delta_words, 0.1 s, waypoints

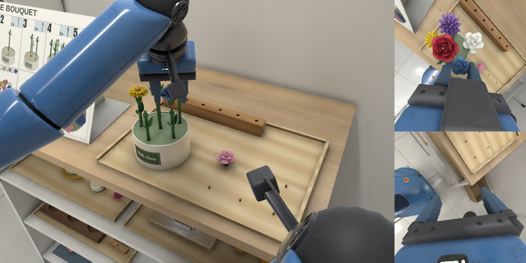R 110 391 215, 6 88 48, 79 -34 51, 94. L -55 344 548, -2 92 39, 100 0 5, 39. Base. Camera 1375, 0 62 78, 100 1 0

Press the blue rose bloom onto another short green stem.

R right 1 L right 1 down 9 near 2 tipaway 0 close 38 B500500500
